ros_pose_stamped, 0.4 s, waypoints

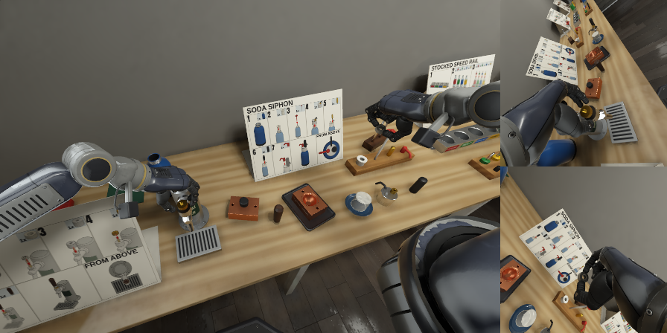R 421 -458 377, 27 -20 -94, 94 27 21, 9, tips 19 29 107, 19 61 108, 6 45 64, -10 42 58, -22 41 52. L 450 55 233, 0 1 -100, -26 97 1, 35, tips 15 -22 125, 24 -71 126, 6 -72 126, -10 -40 66, -21 -39 60. Base. Head -17 49. Camera 107 -24 726, 63 -20 -75, -30 -95 0
right_pose: {position: {x: 0.4207, y: -0.4576, z: 0.3766}, orientation: {x: 0.603, y: 0.779, z: 0.002, w: 0.171}}
right_gripper: {position: 0.0089}
right_thumb: {thumb_x: 0.0187, thumb_y: 0.0292, thumb_z: 0.1073}
right_index: {index_x: 0.0185, index_y: 0.0615, index_z: 0.1076}
right_middle: {middle_x: 0.0064, middle_y: 0.0447, middle_z: 0.0641}
right_ring: {ring_x: -0.0099, ring_y: 0.0424, ring_z: 0.0576}
right_little: {little_x: -0.0216, little_y: 0.0415, little_z: 0.0517}
left_pose: {position: {x: 0.4501, y: 0.0550, z: 0.2325}, orientation: {x: 0.132, y: -0.991, z: -0.005, w: 0.001}}
left_gripper: {position: 0.0348}
left_thumb: {thumb_x: 0.0148, thumb_y: -0.0218, thumb_z: 0.1247}
left_index: {index_x: 0.0235, index_y: -0.0714, index_z: 0.1256}
left_middle: {middle_x: 0.0059, middle_y: -0.0717, middle_z: 0.1256}
left_ring: {ring_x: -0.0097, ring_y: -0.0403, ring_z: 0.0662}
left_little: {little_x: -0.0214, little_y: -0.0393, little_z: 0.0597}
base: {forward: 0.0000, left: 0.0000, turn_left: 0.000}
head: {pan: -0.302, tilt: 0.849}

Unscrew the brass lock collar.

right_pose: {position: {x: 0.4209, y: -0.4580, z: 0.3764}, orientation: {x: 0.603, y: 0.779, z: 0.002, w: 0.172}}
right_gripper: {position: 0.0054}
right_thumb: {thumb_x: 0.0179, thumb_y: 0.0308, thumb_z: 0.1058}
right_index: {index_x: 0.0185, index_y: 0.0570, index_z: 0.1057}
right_ring: {ring_x: -0.0100, ring_y: 0.0421, ring_z: 0.0575}
right_little: {little_x: -0.0210, little_y: 0.0406, little_z: 0.0523}
left_pose: {position: {x: 0.4498, y: 0.0536, z: 0.2327}, orientation: {x: -0.251, y: -0.968, z: -0.003, w: 0.002}}
left_gripper: {position: 0.0347}
left_thumb: {thumb_x: 0.0148, thumb_y: -0.0225, thumb_z: 0.1242}
left_index: {index_x: 0.0236, index_y: -0.0713, index_z: 0.1257}
left_middle: {middle_x: 0.0059, middle_y: -0.0714, middle_z: 0.1257}
left_ring: {ring_x: -0.0098, ring_y: -0.0407, ring_z: 0.0659}
left_little: {little_x: -0.0209, little_y: -0.0394, little_z: 0.0590}
head: {pan: -0.299, tilt: 0.848}
